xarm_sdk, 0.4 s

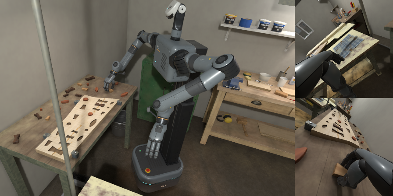R 409 -368 862, 0 1 -100, 85 53 0, 34, tips 17 21 124, 26 71 125, 6 72 124, -13 40 67. L 322 456 984, 0 0 -100, -60 -80 0, 96, tips 17 13 122, 29 -106 123, 6 -107 125, -18 -107 121. Base. Camera 645 1065 1725, -33 -77 -54, -94 33 11
right.set_servo_cartesian([409.2, -367.6, 862.0, -179.9, -0.4, 121.8])
right.set_gripper_position(300)
right.move_thumb(16.7, 21.2, 123.5)
right.move_index(25.7, 71.3, 124.8)
right.move_middle(5.6, 71.8, 124.4)
right.move_ring(-13.1, 40.5, 66.5)
left.set_servo_cartesian([321.9, 455.7, 984.5, -179.8, -0.1, -36.9])
left.set_gripper_position(850)
left.move_thumb(16.9, 12.6, 122.0)
left.move_index(29.1, -106.0, 123.5)
left.move_middle(5.6, -106.9, 124.6)
left.move_ring(-18.0, -107.0, 121.0)
base.move(0.0, 0.0, 0.0)

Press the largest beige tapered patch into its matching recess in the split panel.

right.set_servo_cartesian([408.9, -368.5, 860.8, -179.9, -0.3, 121.8])
right.set_gripper_position(119)
right.move_thumb(16.8, 27.6, 123.6)
right.move_index(25.6, 64.7, 124.8)
right.move_middle(5.6, 65.0, 124.4)
right.move_ring(-13.2, 40.5, 66.6)
left.set_servo_cartesian([321.8, 455.8, 984.5, -179.8, -0.1, -36.9])
base.move(-0.2, 0.0, 0.0)
